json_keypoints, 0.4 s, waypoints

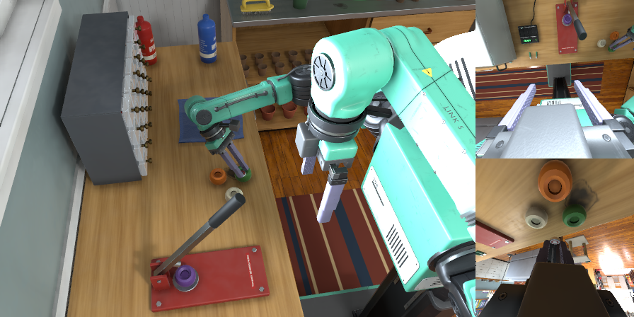R 384 -348 90, -48 36 -80, -61 -80 1, 20. L 331 24 502, 0 2 -100, 1 -100 -2, 80. Camera 500 342 984, -10 -63 -77, -99 14 0
{"right": {"points": [441.5, -391.3, 185.5, 395.8, -332.3, 89.3, 371.4, -364.4, 89.7]}, "left": {"points": [331.1, 22.2, 621.9, 331.6, -25.6, 501.0, 331.0, 74.4, 502.8]}}

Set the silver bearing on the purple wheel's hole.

{"right": {"points": [511.7, -286.3, 197.0, 485.4, -218.4, 101.1, 467.8, -227.9, 101.3]}, "left": {"points": [331.6, 22.3, 621.8, 332.1, -25.5, 500.9, 331.5, 74.5, 502.8]}}
